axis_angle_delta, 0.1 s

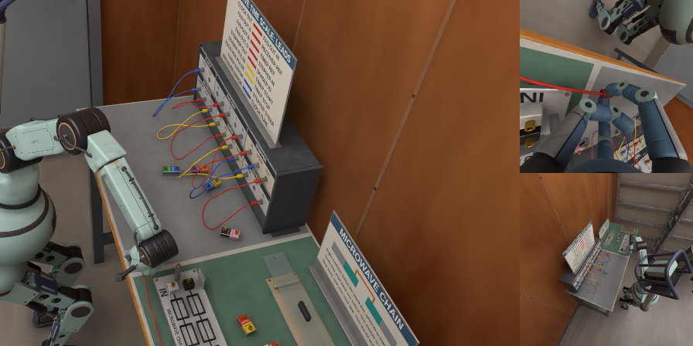R 241 -397 58, -4 51 -86, 7 86 51, 17, tips 0 28 101, 11 2 143, -11 1 142. Base. Camera -18 -1400 1418, 36 64 -68, 92 -36 16

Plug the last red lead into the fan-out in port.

position: 0.0 2.3 4.3; rotation: -0.58 0.46 -0.68 9.3; gripper: 1.4; thumb: 0.0 0.0 0.0; index: -1.9 -0.3 -1.1; middle: 2.0 -0.1 -1.2
base: 0.0 0.0 0.0
